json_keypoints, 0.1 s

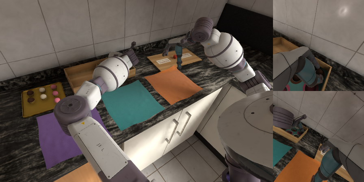R 746 -267 171, 0 0 -100, 100 0 0, 119, tips 21 -14 152, 30 130 154, 6 130 155. L 1028 -45 51, 54 -46 -71, -66 -75 -1, 13, tips 21 -34 153, 23 -81 155, 9 -54 88. Base. Camera 166 326 662, 61 -38 -70, -47 -88 7
{"right": {"points": [745.9, -266.9, 291.4, 676.4, -267.0, 171.4, 815.4, -266.9, 171.4], "thumb": [21.3, -13.5, 151.9], "index": [29.9, 129.6, 153.6], "middle": [5.7, 130.3, 154.5]}, "left": {"points": [963.6, 10.2, 135.7, 1016.9, -57.5, 50.6, 1038.7, -32.5, 50.8], "thumb": [21.2, -34.2, 152.6], "index": [23.0, -81.1, 154.9], "middle": [8.7, -54.3, 88.0]}, "base": [0.0, 0.0, 0.000]}

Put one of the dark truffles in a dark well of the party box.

{"right": {"points": [746.1, -266.9, 291.3, 676.5, -267.0, 171.3, 815.5, -267.0, 171.2]}, "left": {"points": [963.8, 10.3, 135.7, 1017.0, -57.4, 50.5, 1038.9, -32.3, 50.7], "thumb": [21.2, -33.2, 152.6], "index": [22.9, -82.1, 154.9], "middle": [8.6, -54.2, 88.5]}}
